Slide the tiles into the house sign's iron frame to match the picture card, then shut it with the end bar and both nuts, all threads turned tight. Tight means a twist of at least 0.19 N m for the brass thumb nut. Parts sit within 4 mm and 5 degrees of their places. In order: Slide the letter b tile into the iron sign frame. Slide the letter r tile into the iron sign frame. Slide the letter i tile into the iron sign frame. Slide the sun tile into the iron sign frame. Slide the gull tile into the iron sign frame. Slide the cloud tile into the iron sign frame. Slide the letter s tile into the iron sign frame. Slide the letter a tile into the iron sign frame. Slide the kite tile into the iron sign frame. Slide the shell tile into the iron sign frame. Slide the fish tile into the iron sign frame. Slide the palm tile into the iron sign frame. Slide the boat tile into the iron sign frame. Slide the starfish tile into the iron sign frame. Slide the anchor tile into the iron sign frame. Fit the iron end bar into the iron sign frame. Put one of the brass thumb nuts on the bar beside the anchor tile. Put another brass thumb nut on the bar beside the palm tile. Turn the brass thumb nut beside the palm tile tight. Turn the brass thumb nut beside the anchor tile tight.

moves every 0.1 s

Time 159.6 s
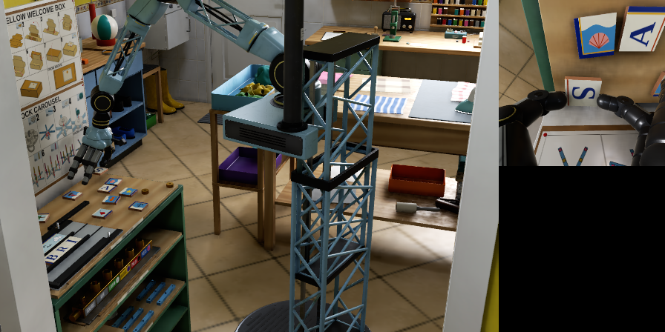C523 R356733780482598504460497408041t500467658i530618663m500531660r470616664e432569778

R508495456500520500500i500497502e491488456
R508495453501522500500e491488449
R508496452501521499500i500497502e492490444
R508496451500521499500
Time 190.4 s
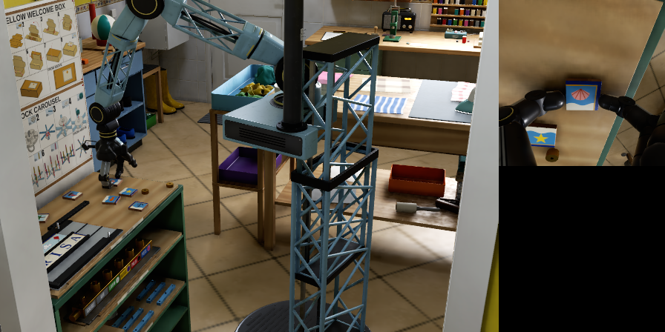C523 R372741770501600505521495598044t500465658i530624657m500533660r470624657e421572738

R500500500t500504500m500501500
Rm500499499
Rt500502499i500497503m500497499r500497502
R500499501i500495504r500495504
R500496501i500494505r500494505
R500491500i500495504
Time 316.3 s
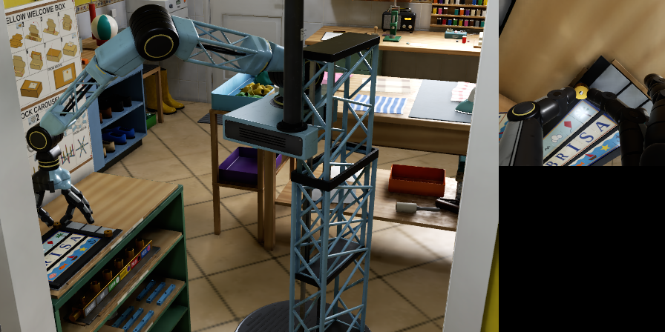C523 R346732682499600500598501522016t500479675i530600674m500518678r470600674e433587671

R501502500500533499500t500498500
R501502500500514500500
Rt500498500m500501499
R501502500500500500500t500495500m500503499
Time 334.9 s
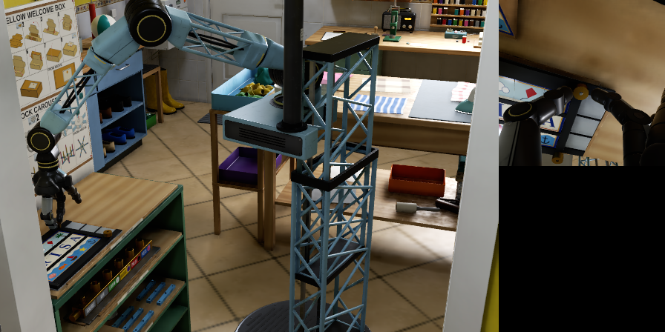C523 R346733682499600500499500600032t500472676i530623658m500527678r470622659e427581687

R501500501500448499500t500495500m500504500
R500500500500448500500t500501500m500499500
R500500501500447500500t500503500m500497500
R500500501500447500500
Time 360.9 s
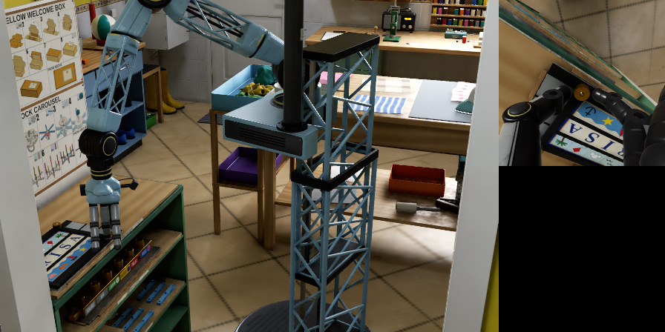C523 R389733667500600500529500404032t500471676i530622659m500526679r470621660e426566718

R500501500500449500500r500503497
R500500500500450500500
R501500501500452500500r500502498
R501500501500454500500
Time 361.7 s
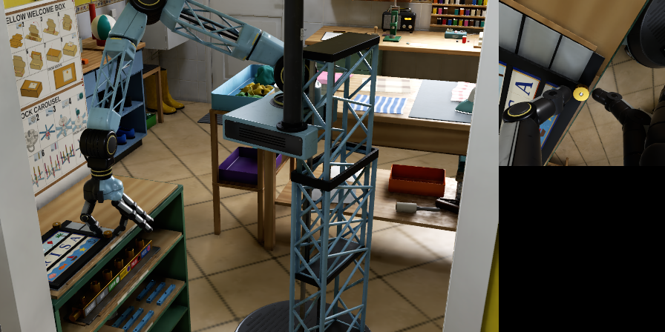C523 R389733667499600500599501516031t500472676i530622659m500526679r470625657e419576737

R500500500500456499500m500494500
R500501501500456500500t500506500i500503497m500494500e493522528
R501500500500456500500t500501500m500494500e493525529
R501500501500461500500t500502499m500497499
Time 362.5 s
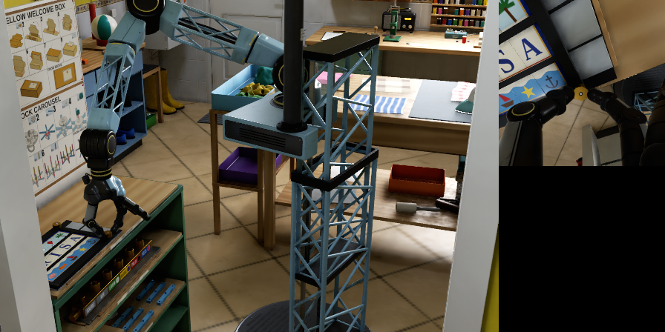C523 R389733667500600500579500562019t500477676i530618663m500518678r470619662e417583745

R500499500500545501500t500506498i500494504r500492506
R500499501500545500500i500495504m500493498r500492506
R500499501500545500500r500492505
R500500500500545500500i500495503r500492505
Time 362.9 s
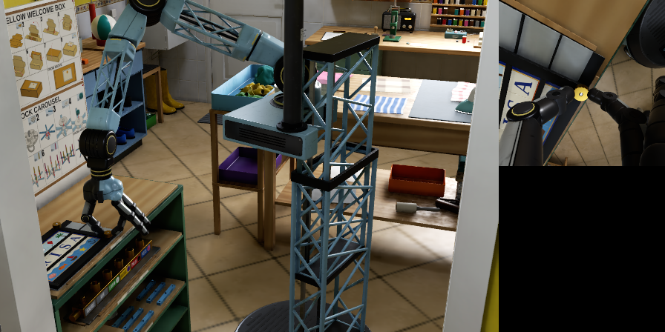C523 R389733667500600500600500499019t500477676i530612667m500519678r470611668e419576736

R500500500500545500500i500498501
R500500501500546500500r500494504
R500499501500547500500
R500500500500548500500
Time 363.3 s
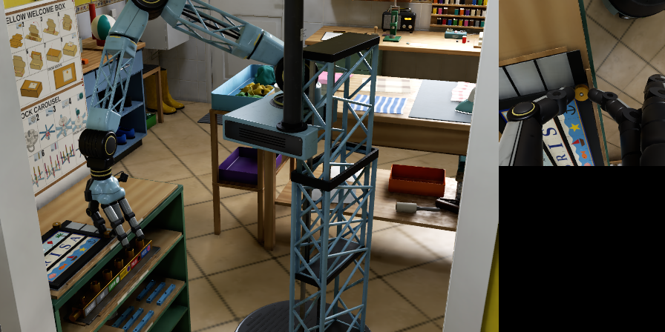C523 R389733666500600500577500436019t500477676i530605672m500519678r470603673e422571728

R500500500500548500500
R500499501500550500500
R500500501500552500500
R500500500500554500500r500501499
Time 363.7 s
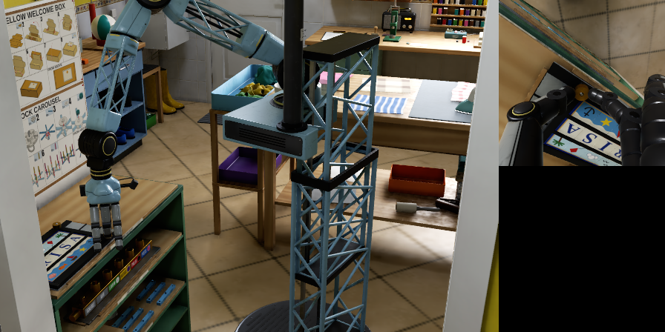C523 R389733667500600500514500401019t500478676i530605672m500520678r470602673e426566717

R500499500500554500500
R500499501500556500500
R500500501500557500500m500491497r500498500
R500500501500558500500
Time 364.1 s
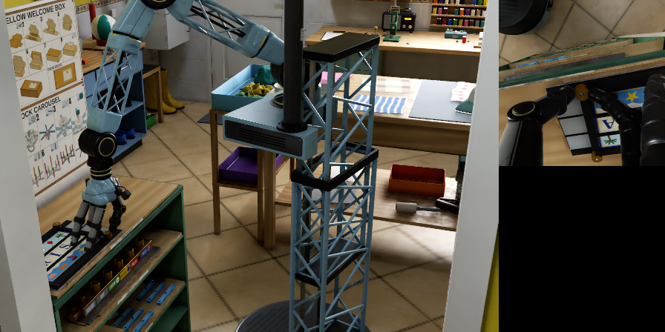C523 R389733667500600500436500423019t500478676i530605672m500520678r470602673e431563706

R500499501501558500500
R500499501501557500500
R500499501500557500500
R500499501500558501500
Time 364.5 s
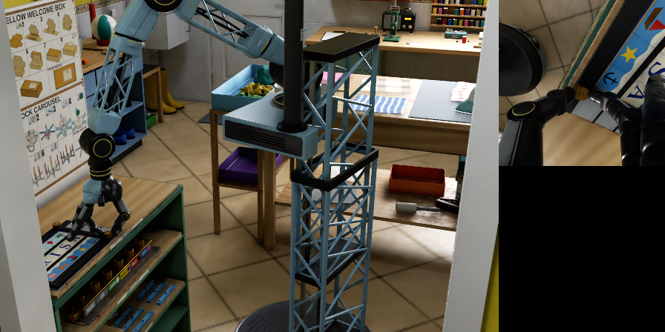C523 R389733667500600500400500498019t500478676i530605672m500520678r470600673e435561694

R501500501500558501500
R501500500500558500500
R501500501500558500500
R501500501500557500500
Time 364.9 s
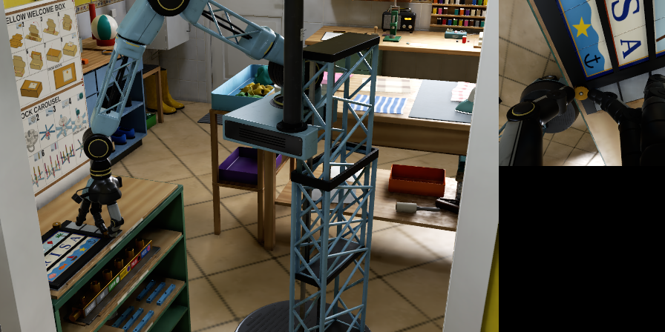C523 R389733667500600500434500575019t500477676i530605672m500519678r470600673e441562683

R501499500500557501500
R501500500500558501500
R501500500500558500500
R501500500500557500500
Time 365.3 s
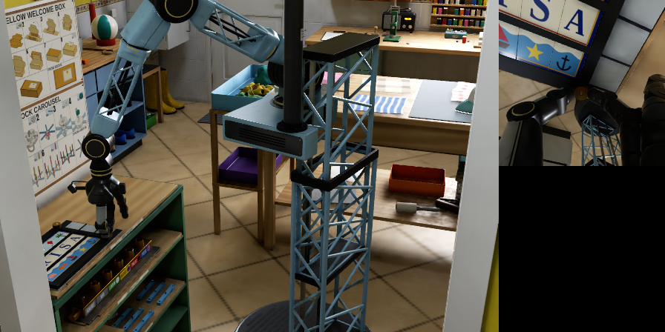C523 R389733667500600500514500599019t500477676i530605672m500519678r470600673e446563672

R500500500500555500500
R500499499501554500500
R500499499501553500500
R500500499500551500500t500503500i500503498m500496499
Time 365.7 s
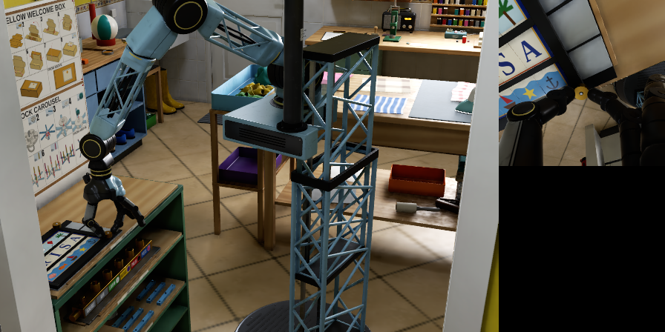C523 R389733667500600500582500558019t500477676i530605672m500519678r470600673e453568660

R500500500500550501500t500499500i500501500m500499500
R500500500500544500500m500500499
R501500499500526500500m500500499
R500500500500509500500t500499500i500500501m500501500
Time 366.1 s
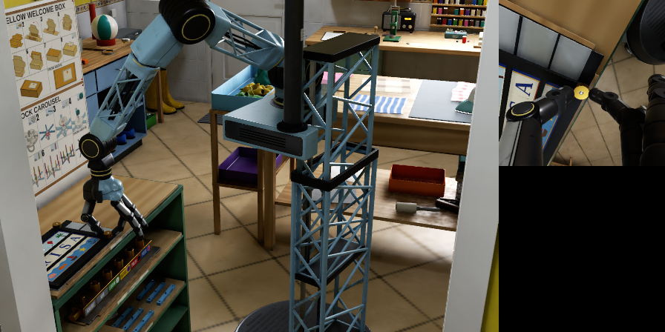C523 R389733666500600500600500501022t500476676i530605672m500521678r470600673e458571652

Rt500498500m500501500r500502499
Rt500494500i500501499m500505500r500503498
Ri500510493m500506500r500512493
Rt500497500i500510493m500505500r500517489
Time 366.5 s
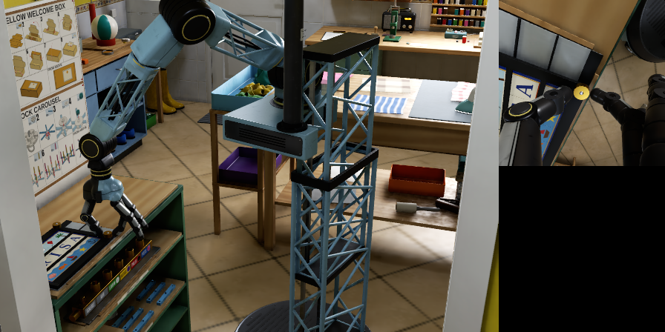C523 R389733666500600500600500500029t500472676i530607671m500524678r470604671e458572652

R500500501500492500500i500511492m500502500r500516490
R500500501500474500500t500501500i500508493r500510493
R500499501500458500500i500508493r500507495
R500499500500451500500i500508493r500506496
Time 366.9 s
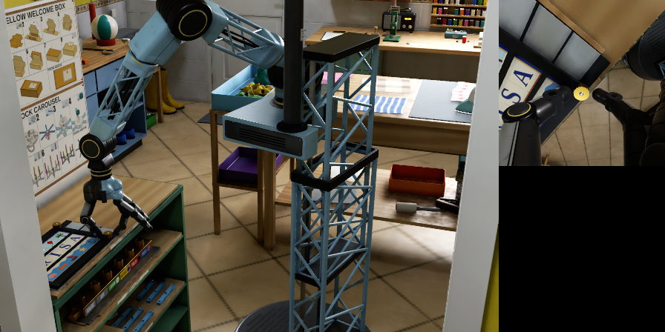C523 R389733667500600500594500534032t500471676i530619662m500527678r470620661e455569657

R501499500500450500500
R500500500500449500500r500502498
R500499501500447500500
R500500501500445500500r500502498
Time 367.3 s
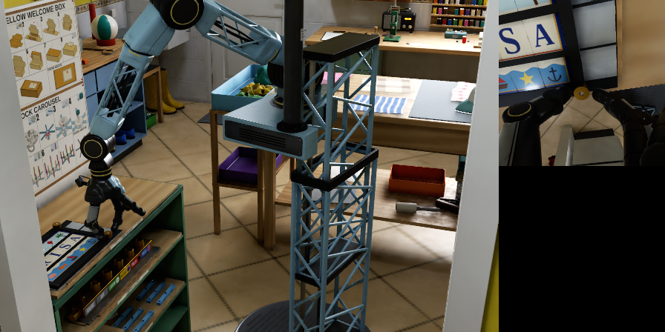C523 R389733667500600500544500590032t500472676i530624657m500527678r470622659e449565667

R500500501500443500500r500504496
R500499501500442500500
R500499501500442499500
R500500500500443500500
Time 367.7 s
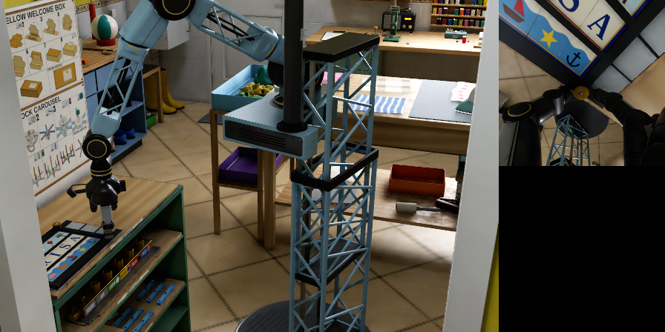C523 R389733667500600500461499592032t500472676i530624657m500527678r470622659e443562678

R500500500500443500500
R500499500500443499500
R500499501500443499500
R500500501500442500500
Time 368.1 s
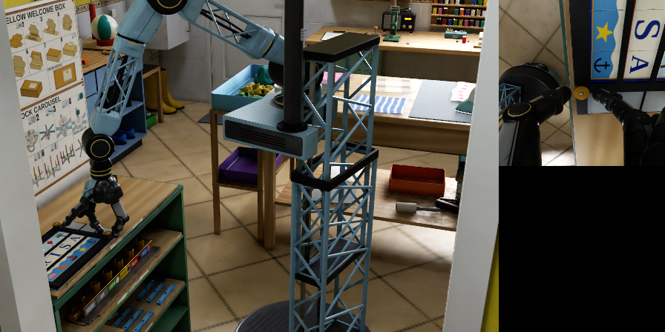C523 R389733667500600501405500531032t500472676i530624657m500527678r470622659e438561689

R500500500500442500500
R500500500500443499500
R500500500500443499500
R500500500500443500500
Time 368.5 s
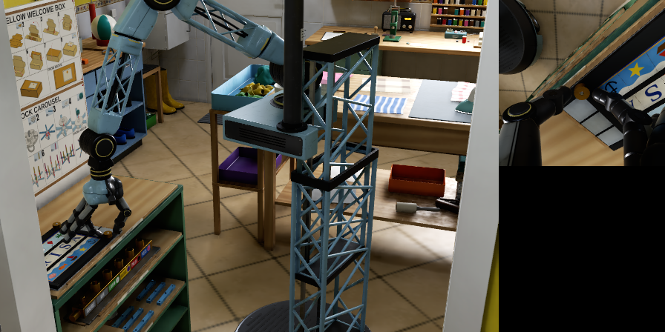C523 R389733667500600501415500448032t500472676i530624657m500527678r470622659e433562700

R501500500500442500500
R501500500500443499500
R500500501500444499500
R500500501500446500500
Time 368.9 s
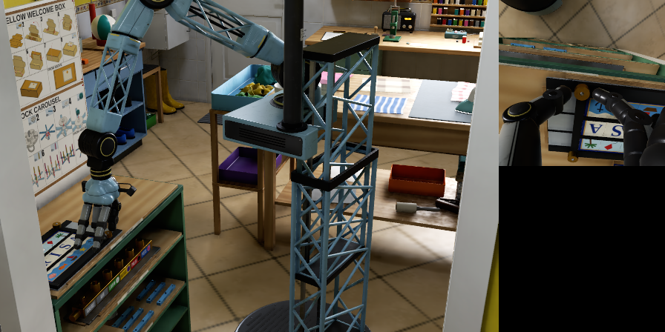C523 R389733667500600500484500401032t500472676i530624657m500527678r470622659e428564712

R501500500500447500500
R501500499500448500500
R500500500500450499500
R500500501500452499500
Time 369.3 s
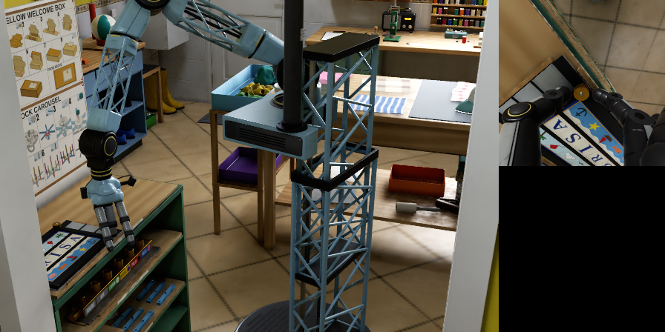C523 R389733666500600500558501418032t500472676i530624657m500527678r470622659e424569723

R500500501500453500500
R501500500500453500500
R501500500500454500500
R501500500500455500500
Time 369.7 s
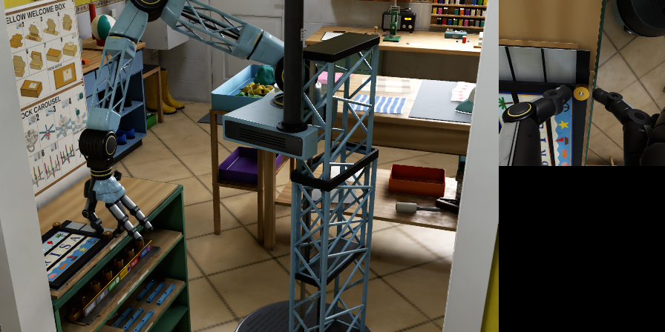C523 R389733667500600500597500475032t500472676i530624657m500527678r470622659e421574732

R500500501500456500500t500501500m500499500r500503497
R500500500500456500500t500505500m500495500e493515522
R500500500500456499500m500494500
R500500501500456499500t500505500r500503497e494517521
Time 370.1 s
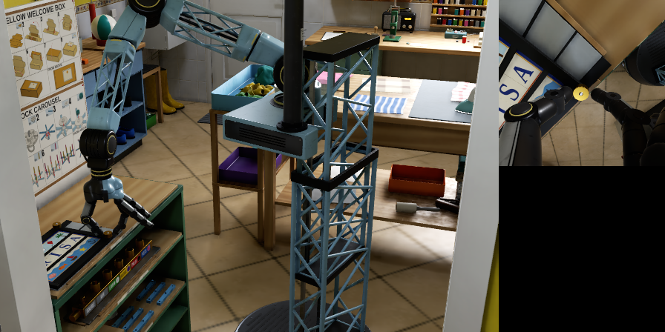C523 R389733667500600501592500539025t500475676i530624657m500523678r470621660e418580741

R501500500500456500500t500505500m500494500e495517521
R501500500500457500500t500501500m500494500
R501500501500473500500m500498500
R501501500499507500500t500504498i500499501m500496498r500503497
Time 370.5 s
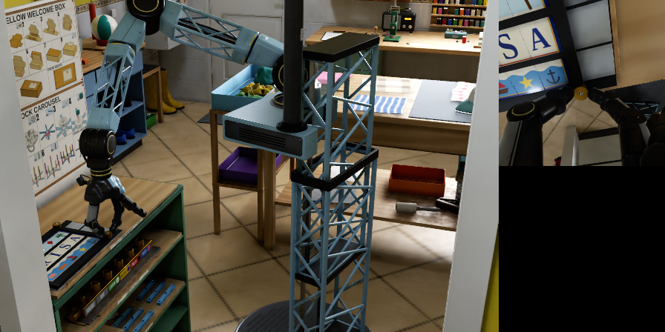C523 R389733667500600501556500583020t500475677i530624657m500519679r470621661e416585748

R501501500499533500500t500507498i500493506m500494497r500499501
R501500500500543500500r500496503e505484480
R500500500500545500500t500507498i500492506m500493498r500494504
R500499500500545500500i500492506r500494505
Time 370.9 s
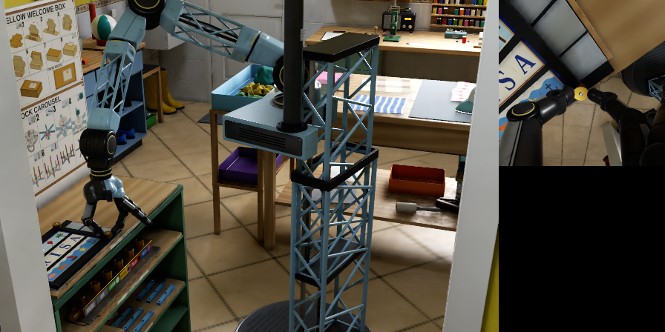C523 R389733667500600500592500540019t500477676i530618663m500519678r470616664e418580741

R500499500500545500500t500506498i500492506r500492506
R500500500500545500500i500492505r500492505
R500499500500545500500i500492505r500495503
R500499500500545500500i500493504m500492497r500498501
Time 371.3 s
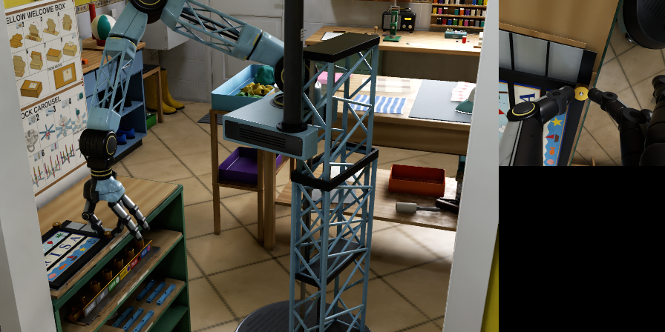C523 R389733667500600500597500474019t500477676i530608669m500519678r470607670e420574733

R500500500500546500500i500493504r500496502
R500500500500547500500
R500499500500548500500e507490479
R500499501500549500500i500498501r500495502
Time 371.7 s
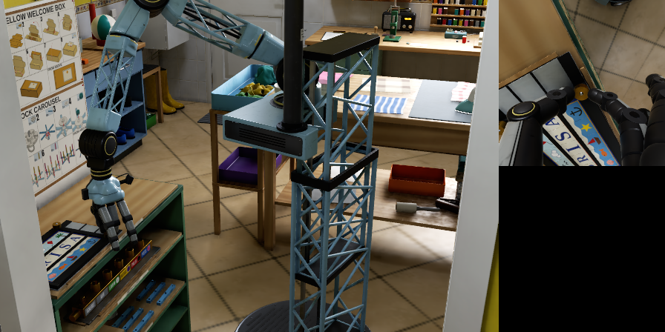C523 R389733666500600500558500418019t500477676i530602673m500519678r470604672e424569724

R500500501500550500500
R500499501500551500500
R500499501500553500500
R500499501500554500500
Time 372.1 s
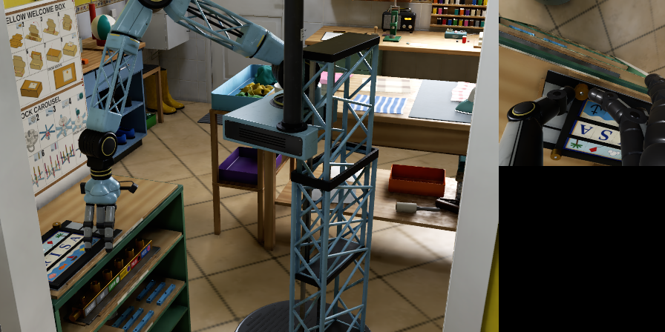C523 R389733667500600500485500401019t500478676i530601673m500520678r470600673e427565713

R500499501500556500500
R500499501500557500500
R500499501500558500500
R500500501500558500500
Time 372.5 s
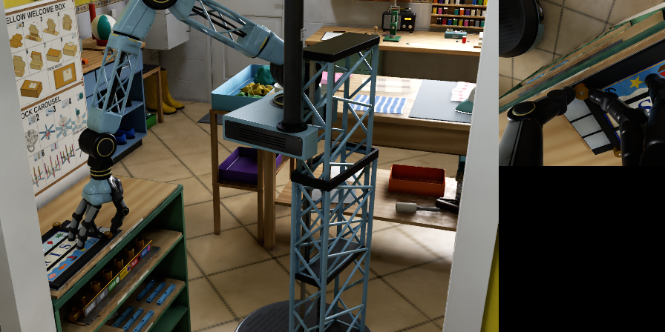C523 R389733667500600500416500446019t500478676i530601673m500520678r470600673e432562702

R500499501500558500500
R500499501500558500500
R501500501500558501500
R501500501500557501500
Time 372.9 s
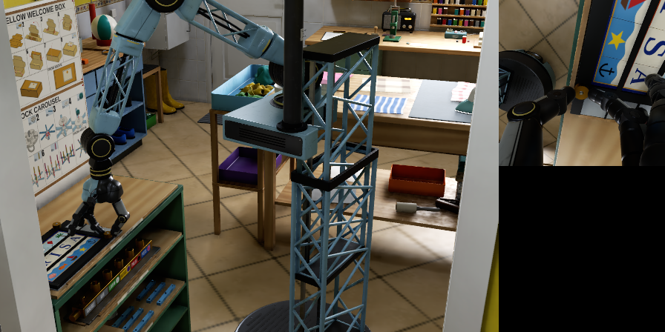C523 R389733667500600500404500529018t500478676i530601673m500520678r470600673e437561691

R501500500500557500500
R501500500500558500500
R501500500500558500500
R501500500501557500500
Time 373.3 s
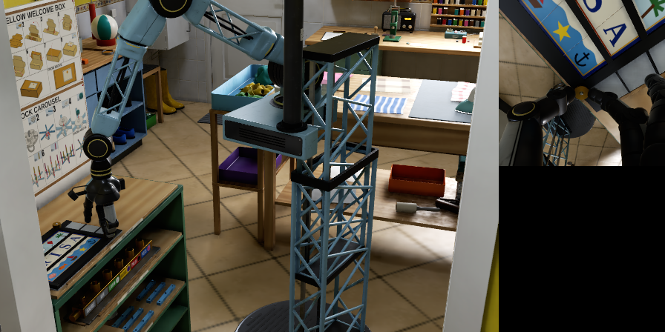C523 R389733667500600500460500591018t500478676i530601673m500519678r470600673e442562680

R501500500501557500500
R500500500500557501500
R501500500500557501500
R500499500500555500500
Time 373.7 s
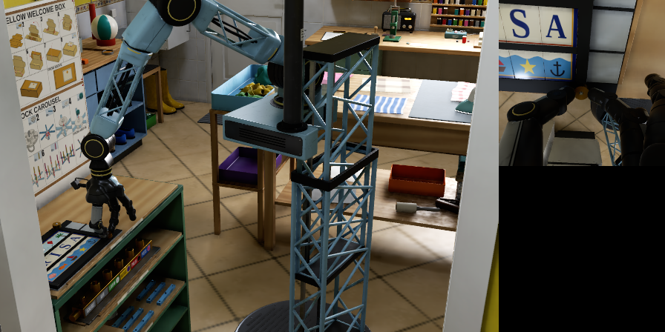C523 R389733667500600500542500591018t500478676i530601673m500519678r470600673e449564668

R500500500500554500500
R500500500500553500500t500504499m500493498
R500501500500551500500t500501500m500498499
R500501499500549500500t500499500m500501500
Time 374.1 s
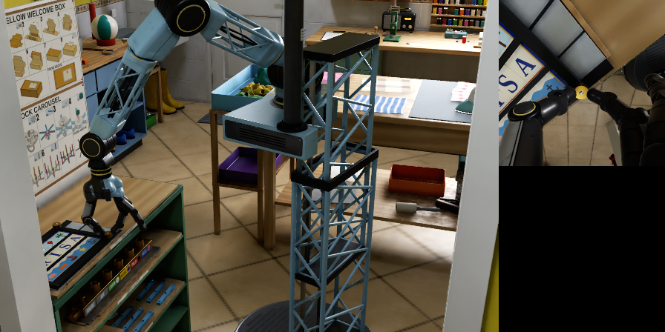C523 R389732667500600500594500534016t500479675i530601673m500518678r470600673e455568657

R500502500501537500500t500498500m500502500
R501502500501518500500t500497500m500501500
Rm500501500
Rt500496500m500503500
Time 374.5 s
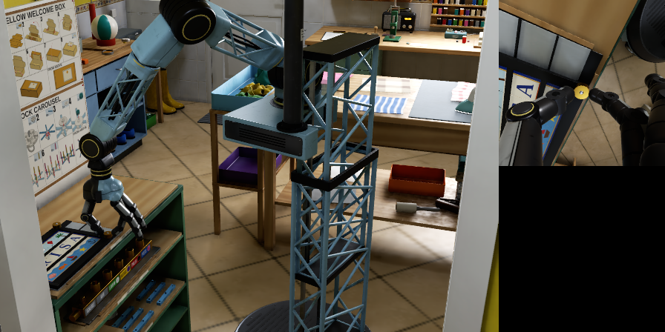C523 R389733667500600500600500500021t500476675i530601673m500521678r470600673e458571652

Rt500494500i500507496m500506500r500507496
R500500500t500494500i500515491r500516491
Rt500497500i500516490m500503500r500519488
R500500501500493500500i500515489m500502500r500516489
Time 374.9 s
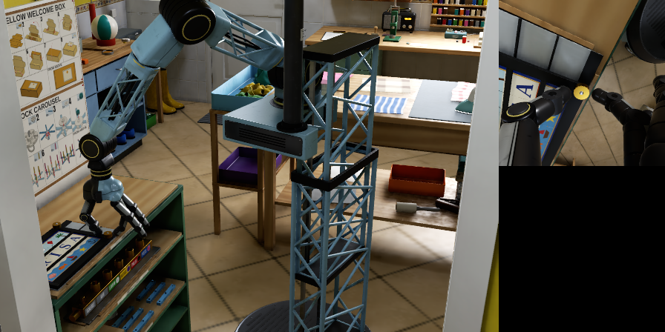C523 R389733667500600501600500501032t500471675i530613666m500526678r470613666e458571652

R500500501500474500500i500511492r500510492
R500499501500458500500i500508494r500506495
R500499500500451500500r500504497
R501500500500448500500
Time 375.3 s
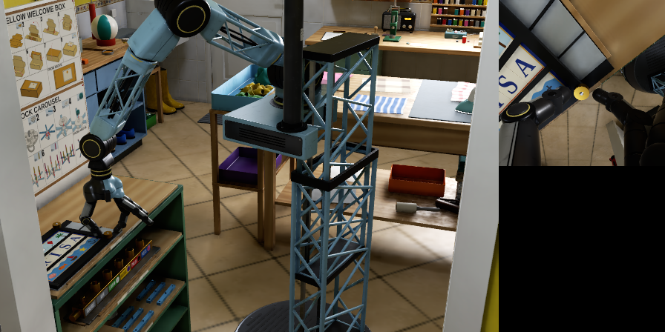C523 R389733667499600501586500551033t500471676i530624657m500527678r470623658e453568659

R500500500500446500500i500500499
R500499501500446499500i500502498
R500499501500446499500i500503497
R500499501500445500500i500505496
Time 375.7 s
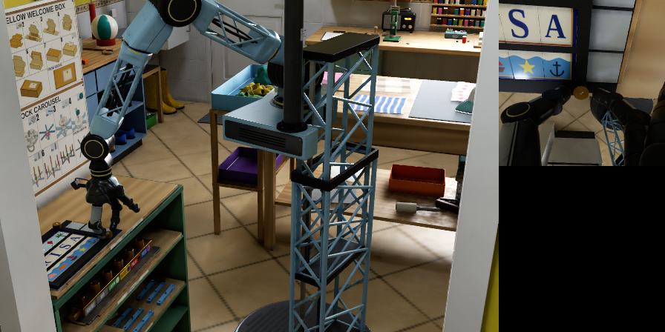C523 R389733667500600501523499597033t500471676i530621660m500527678r470625657e447564670

R500500501500445500500
R501500501500445500500i500503497
R500500500500445500500
R500499500500446499500
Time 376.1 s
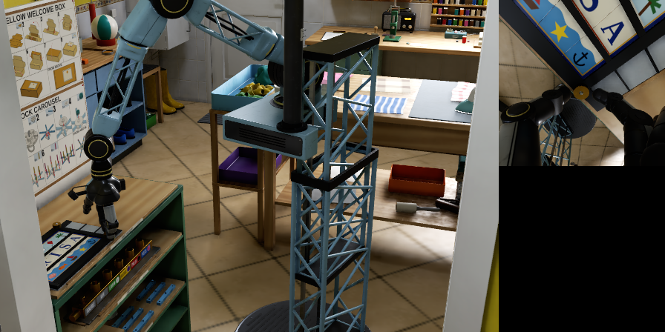C523 R389733667499600501444499583033t500471676i530625657m500527678r470625657e442562681

R499499500500446499500
R499499501500445499500
R500500501500445500500
R500500500500446500500
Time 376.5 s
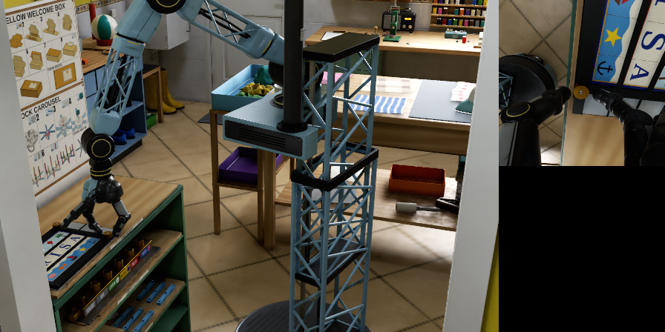C523 R389733667499600501401499516033t500471676i530625656m500527678r470625657e437561691

R500500500500446499500
R500500500500445499500
R500500501500445500500
R501500500500446500500
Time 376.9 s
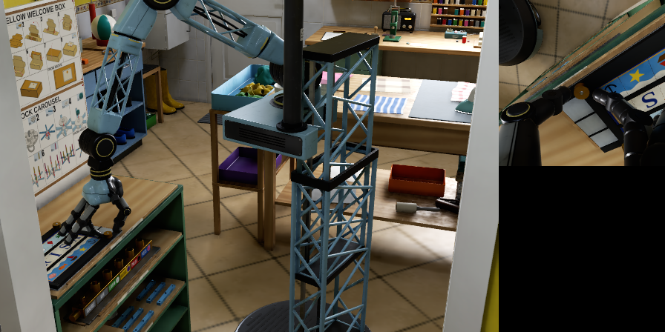C523 R388733667499600501421500438033t500471676i530625656m500527678r470625657e432562701

R501500500500446499500
R500500500500446499500
R500500501500449500500
R500500500500454500500
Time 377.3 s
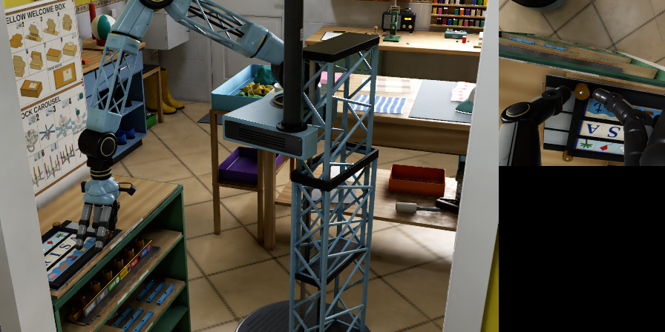C523 R389733667499600500489500401033t500471676i530625656m500527678r470625657e428565713

R501500500500468500500
R500500500500483500500
R501500500500493499500
hold
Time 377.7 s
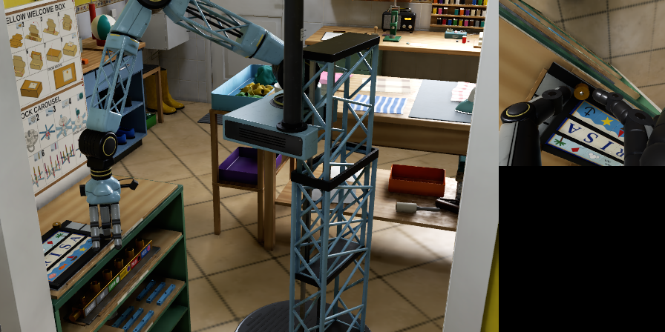C523 R389733666500600500522501402033t500471676i530625656m500527678r470625657e426566717

hold
hold
R500503500494500499500
R499506501489500498500t500501500m500499500
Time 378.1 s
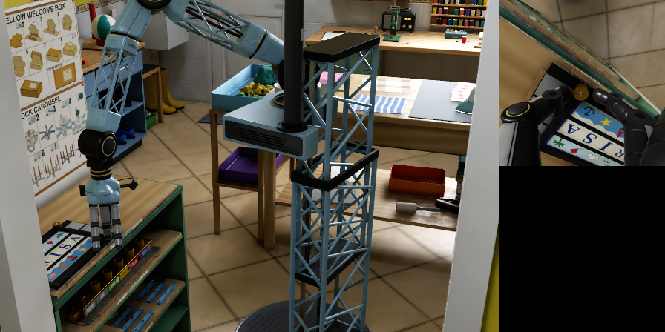C523 R389733666501600498522497402033t500471676i530625656m500527678r470625657e425567720

R498505504t500504500m500495500
R499503502497501499500m500496500
Rt500504500
Rt500504500m500496500
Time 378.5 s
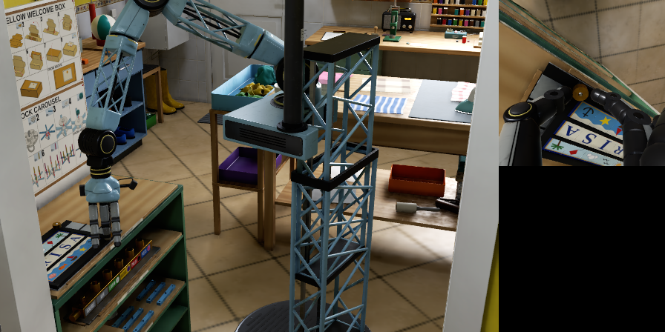C523 R388734666502599490521490403026t500474676i530625656m500523677r470624657e423569728

R500502502500500500500t500499500m500497501
hold
Rm500496500
Rm500495500
hold
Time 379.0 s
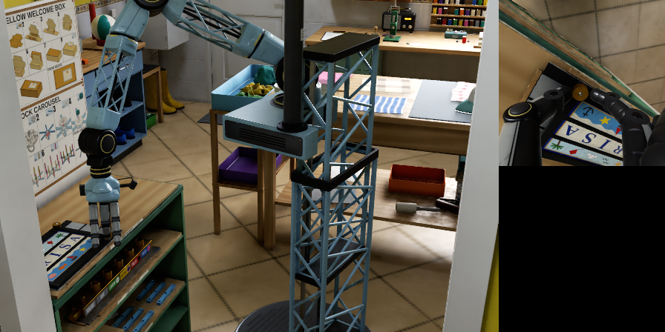C523 R388734666502599489522489403026t500473676i530625656m500522678r470624657e423569728

hold
Rm500495500
Rm500495500
Rm500495500
Rm500494500
hold
Rm500494500
Rm500494499
Rm500493499
Rm500497499
Rt500508498i500497503m500486495r500499501
Rt500516494i500493506m500474488r500495504
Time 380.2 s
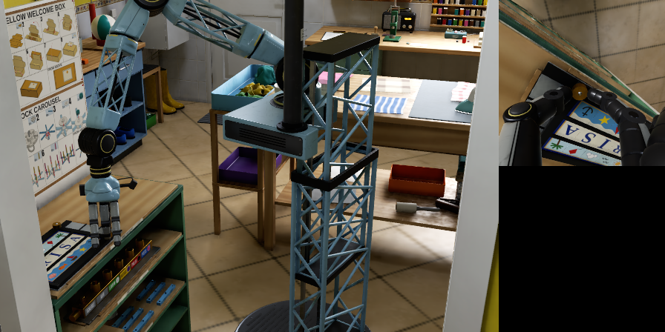C523 R388734666502599489522489403020t500474675i530624657m500518678r470624658e423569728

R500503502501502500500t500522491m500465482r500491507
R501502502501508500500i500493506r500492507
R501502502501516500500t500520492i500492506r500492506
R501502502501522500500i500492506r500492506
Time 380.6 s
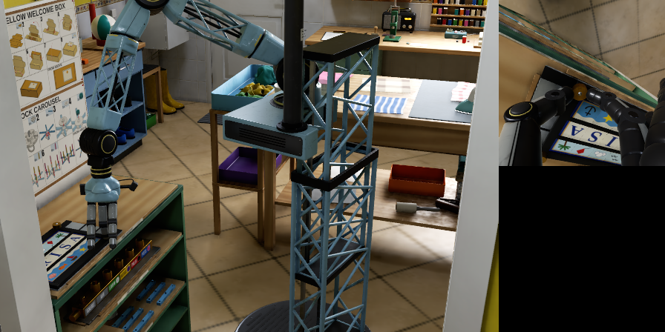C523 R388734666500599489507489401018t500476675i530615665m500517677r470614666e424568726

R501502502500527500500i500492506m500467484r500492506
R502502502500530500500i500492505r500492505
R502502502501531500500i500492505
R502502501501531500500i500495503r500497501
